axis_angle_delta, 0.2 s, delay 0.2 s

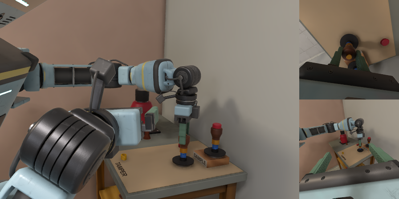R 480 -101 279, 14 99 -9, 99 -13 10, 110. L 636 282 91, 1 0 -100, 30 95 0, 37. Base. Camera 546 -572 416, -3 97 -22, 100 4 2

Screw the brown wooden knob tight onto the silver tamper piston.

right position: 0.0 0.0 0.0
left position: 0.0 0.0 -0.1; rotation: -0.01 0.01 1.00 47.5; gripper: 5.1
